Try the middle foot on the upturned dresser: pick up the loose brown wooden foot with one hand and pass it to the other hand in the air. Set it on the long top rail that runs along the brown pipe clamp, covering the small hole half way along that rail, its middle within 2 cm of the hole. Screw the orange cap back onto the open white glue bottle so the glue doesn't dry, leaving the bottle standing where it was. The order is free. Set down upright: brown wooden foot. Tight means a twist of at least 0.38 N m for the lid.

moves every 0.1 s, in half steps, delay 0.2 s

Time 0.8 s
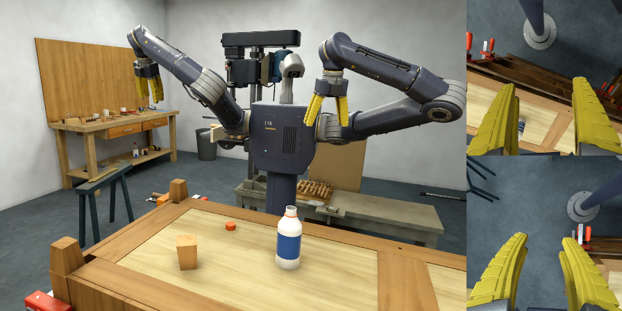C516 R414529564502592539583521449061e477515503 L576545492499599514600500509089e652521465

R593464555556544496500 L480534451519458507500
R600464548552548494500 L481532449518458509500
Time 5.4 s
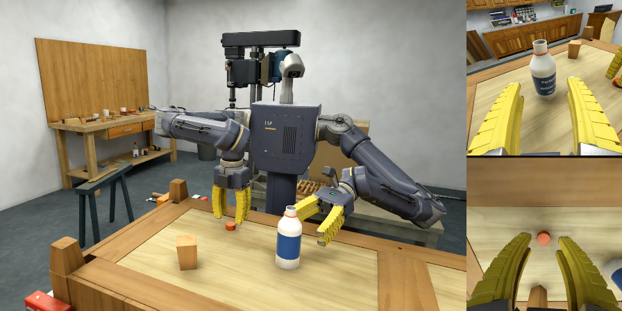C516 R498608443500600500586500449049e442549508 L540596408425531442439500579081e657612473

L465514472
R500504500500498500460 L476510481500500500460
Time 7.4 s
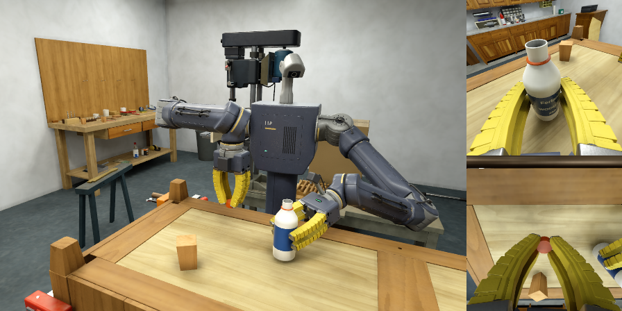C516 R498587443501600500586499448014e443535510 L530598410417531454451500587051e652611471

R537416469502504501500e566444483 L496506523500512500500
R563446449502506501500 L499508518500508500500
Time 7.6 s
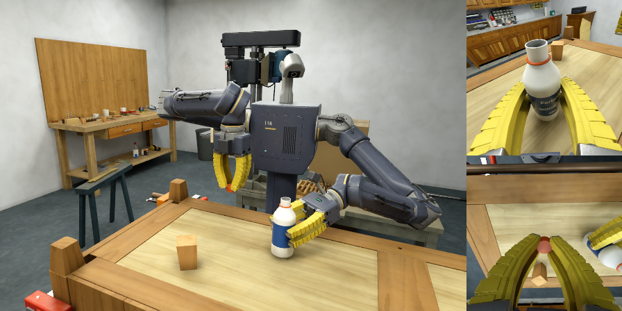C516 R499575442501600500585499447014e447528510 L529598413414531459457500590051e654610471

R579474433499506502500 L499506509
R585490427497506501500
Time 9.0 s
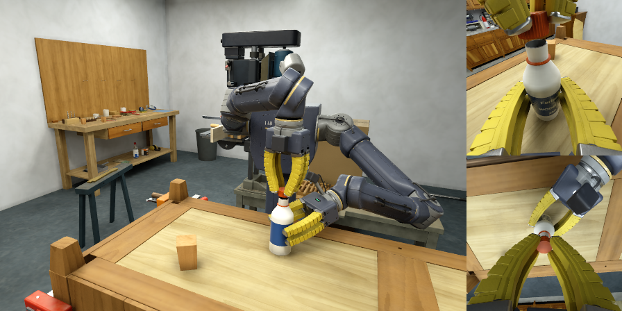C516 R530572416500600500580500440014e502529496 L529599415413531462460500592051e654610471

R502508501
R499512502
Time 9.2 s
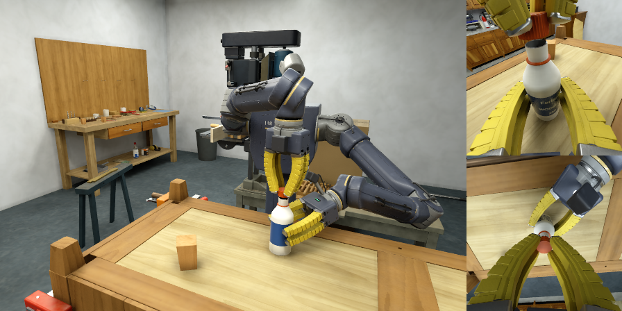C516 R530573416500600500580500440014e502529495 L529599415413531462460500592051e654610471

R500512500
R500510500
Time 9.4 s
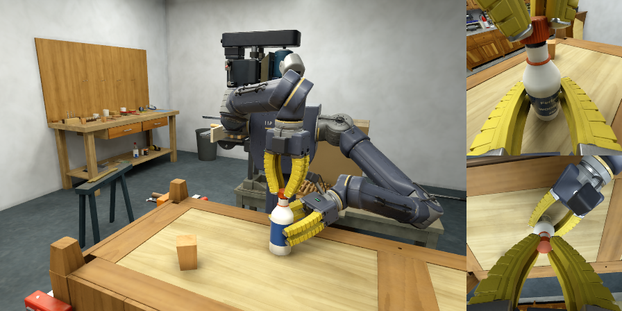C516 R530573416500600500580500440014e501529495 L529599415413531462460500592051e654610471

R502508501
R500508500
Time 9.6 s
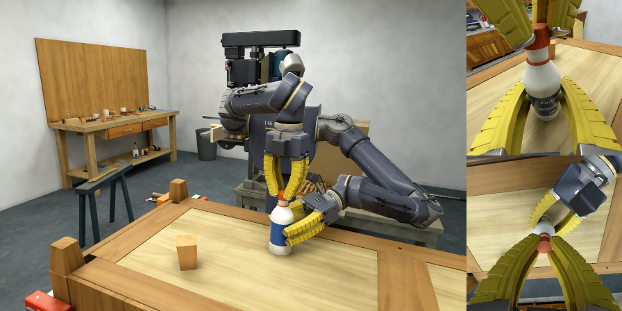C516 R530575416500600500580500440014e500530495 L529599415413531462460500592051e654610471

R498510499
R500510500
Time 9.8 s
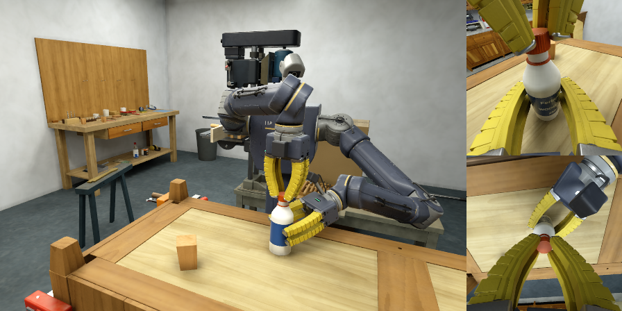C516 R530576416500600500580500440014e499530495 L529599415413531462460500592051e654610471

R500508500
R500508500
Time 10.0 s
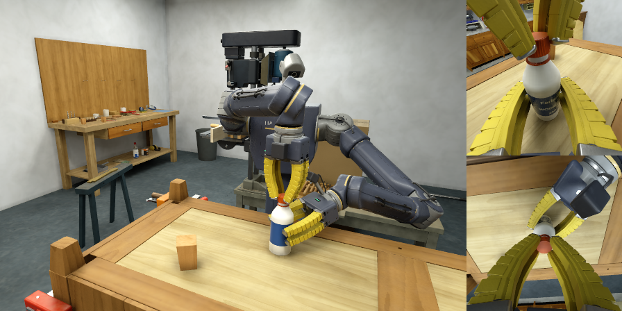C516 R530577416500600500580500440014e499531495 L529599415413531462460500592051e654610471

hold
hold
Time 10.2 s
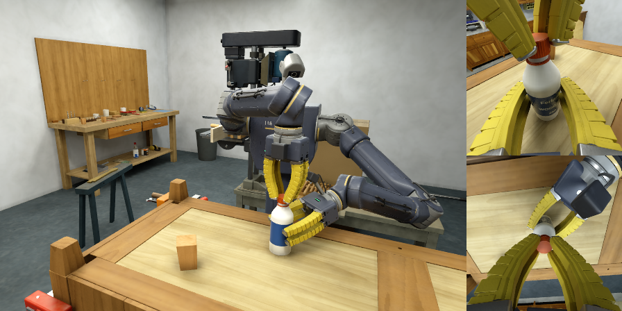C516 R530577416500600500580500440014e498531495 L529599415413531462460500592051e654610471

R502508501500502500500
R500510500500520500500
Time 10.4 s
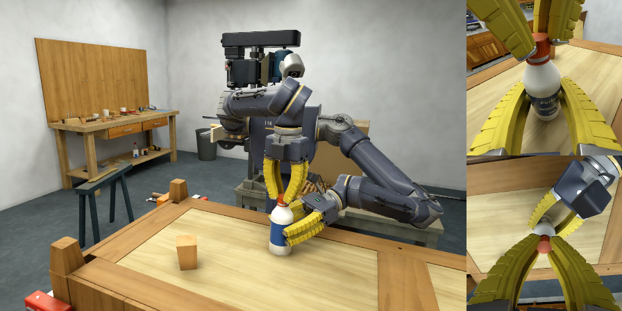C516 R530577416500600500580500440014e498531495 L529599415413531462460500592051e654610471

R500510500500548500500
R501510498500568500500
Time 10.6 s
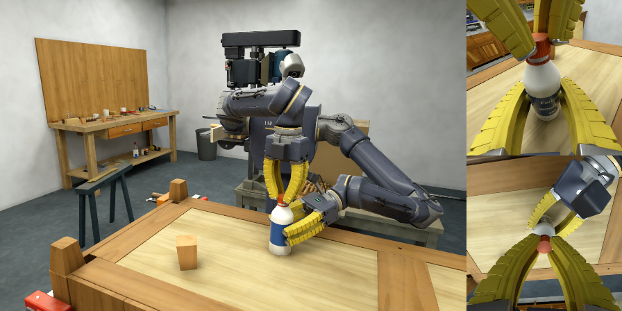C516 R530577416500600500579500439014e498531495 L529599415413531462461500592051e654610471

R501510498500576500500
R500510500501580498500
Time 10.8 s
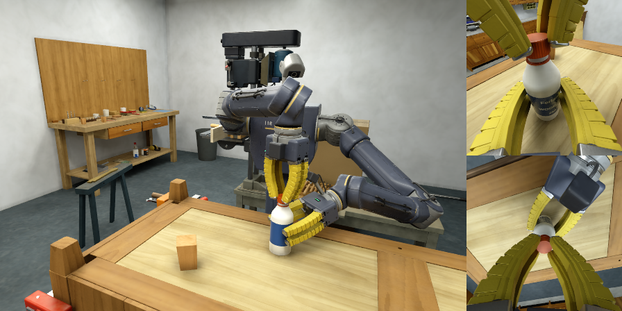C516 R530577416500600499565500424014e498531495 L529599415413531462461500592051e654610471

R500512500501580498500
R500512500503580499500
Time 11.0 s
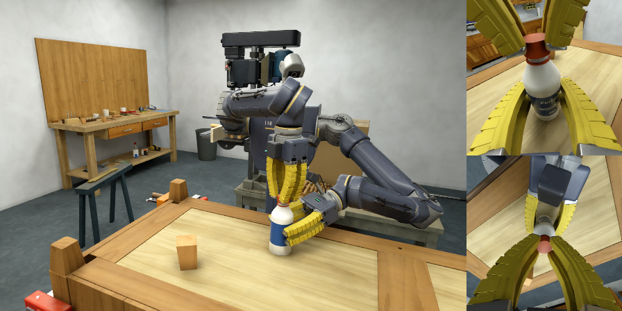C516 R530577416500600499541500409014e498531495 L529599415413531462460500592051e654610471

R502510501502580501500
R500510500500582500500
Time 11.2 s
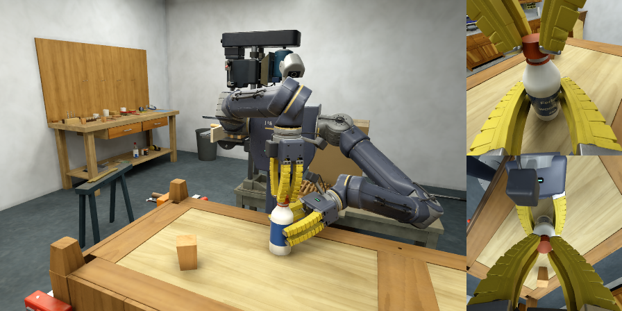C516 R530577416500600500506500400014e498532495 L529599415413531462461500592051e654610471

R500512500500582500500
R501512498501582498500
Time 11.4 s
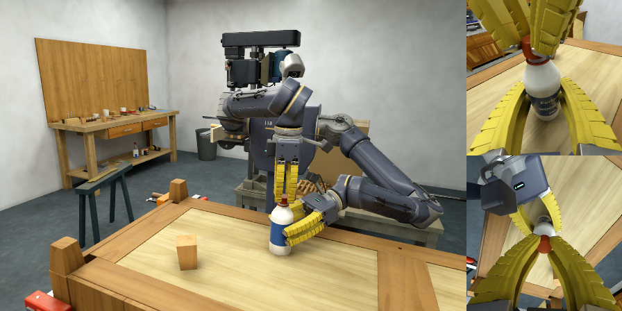C516 R530577416500600500484500401014e498532495 L529599415413531462461500592051e654610471

R503510499500580500500
R500510500500580500500
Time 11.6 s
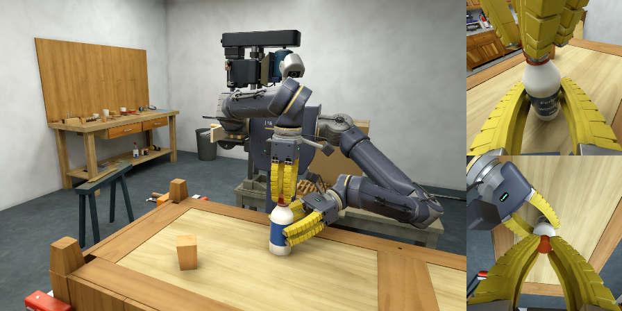C516 R530577416500600500456500410014e497532495 L529599415413531462461500592051e654610471

R500510500501580498500
R500510500501580498500
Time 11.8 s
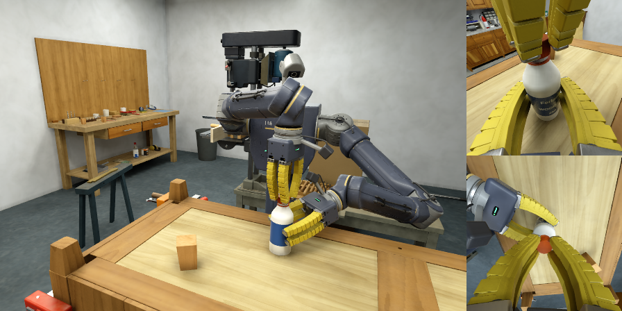C516 R530577416500600499427500432014e497532495 L529599415413531462461500592051e654610471

R500510500502582501500
R500510500502582501500
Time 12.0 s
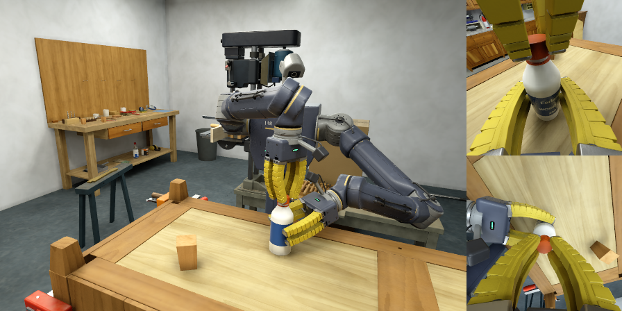C516 R530577416500600500410500456014e497533494 L529599415413531462461500592051e654610471

R500510500501582498500
R500512500501580498500
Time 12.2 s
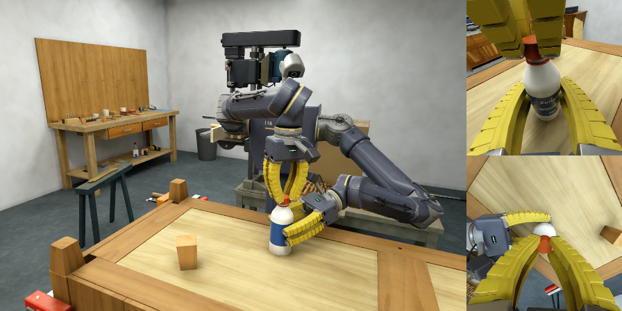C516 R530577416500600500403500477014e497533494 L529599415413531462461500592051e654610471

R501512498500580500500
R503510499500580500500
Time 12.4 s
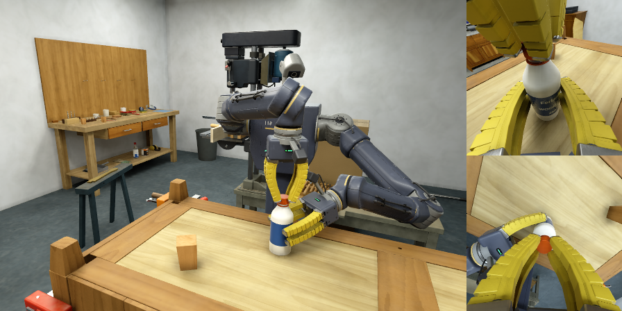C516 R530577416500600500400500506014e497533494 L529599415413532462461500592051e654610471

R500510500500580500500
R500512500501582498500
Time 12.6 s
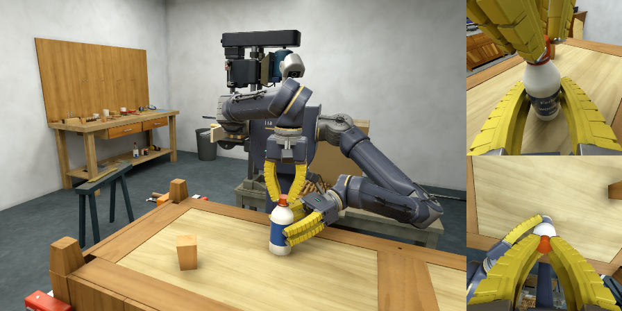C516 R530577416500600500406500534014e497534494 L529599415413531462461500592051e654610471

R500512500501582498500
R500512500501580498500
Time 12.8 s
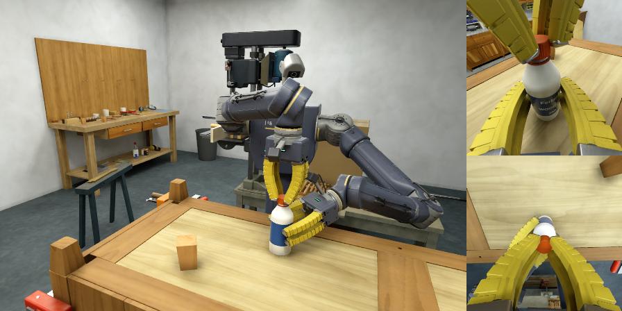C516 R530577416500600499420500560014e497534494 L529599415413531462461500592051e654610471

R501510498502580501500
R501510498502580501500
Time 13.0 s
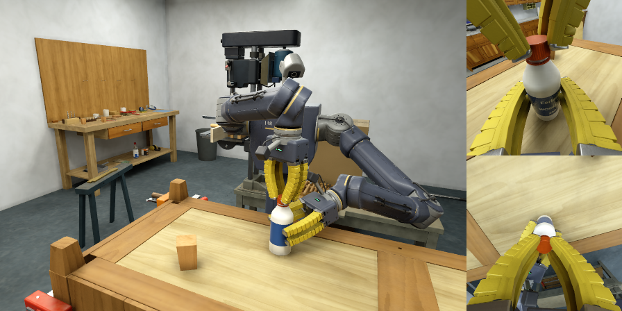C516 R530577416500600500441501580014e497535494 L529599415413531462461500592051e654610471

R502510501500578500500
R500510500500572500500
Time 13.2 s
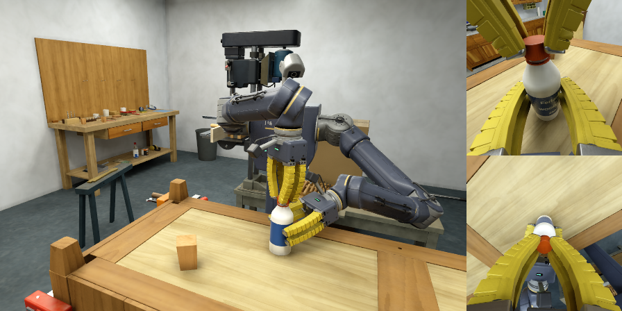C516 R530577416500600500466500594014e498535494 L529599415413531462460500592051e654610471

R500512500501568498500
R501512498501568498500
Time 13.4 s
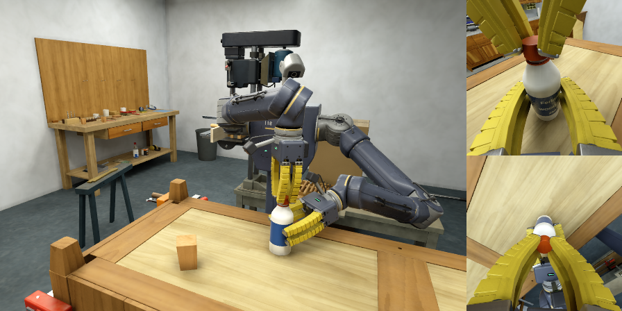C516 R530577416500600500493500600014e497535494 L529599415413531462461500592051e654610471

R500512500500566500500
R500510500500566500500
